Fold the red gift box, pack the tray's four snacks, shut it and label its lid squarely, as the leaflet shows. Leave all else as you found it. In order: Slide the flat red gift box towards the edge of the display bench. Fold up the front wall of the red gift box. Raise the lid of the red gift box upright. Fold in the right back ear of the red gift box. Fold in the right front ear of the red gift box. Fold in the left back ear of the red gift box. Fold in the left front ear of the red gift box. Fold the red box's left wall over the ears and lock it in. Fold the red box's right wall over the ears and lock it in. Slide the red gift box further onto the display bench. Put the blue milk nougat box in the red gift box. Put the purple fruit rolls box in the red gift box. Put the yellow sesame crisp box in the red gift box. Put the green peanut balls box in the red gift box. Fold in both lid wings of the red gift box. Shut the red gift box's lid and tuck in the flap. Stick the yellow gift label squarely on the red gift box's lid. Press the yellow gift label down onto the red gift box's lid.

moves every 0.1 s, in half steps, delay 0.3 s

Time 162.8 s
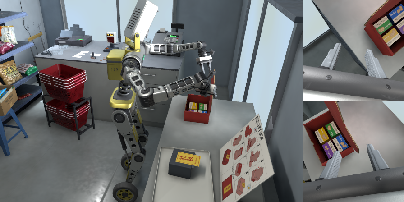C529 R586671579538573557587493451056e495648536 L605681685521585451408499460052e538657754

R501508502499490498497 L503502464487548489503
R500500500500500500497 L501506481496528493500
R500498500498502501497
hold
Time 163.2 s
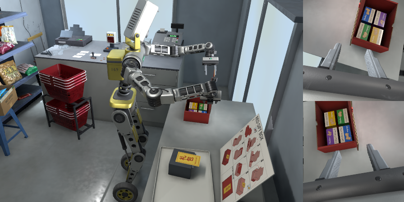C529 R587679578520574565597491480056e505651541 L607679673496575433401506513052e545657740

R501500502500500500497
hold
hold
R500502500 L501502497
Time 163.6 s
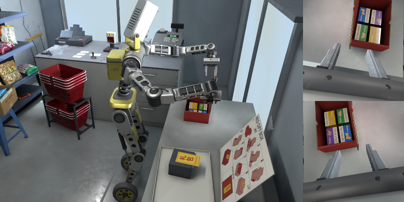C529 R587679578520574564597492479053e505651541 L607679671492574434403508521055e547656735

R504510507 L500510491
R507520517500500500497 L500520484500500500495
R510530526 L500530475
R510536531500500500486 L498536469500500500485e501512486
R509532529 L498532471e499510489
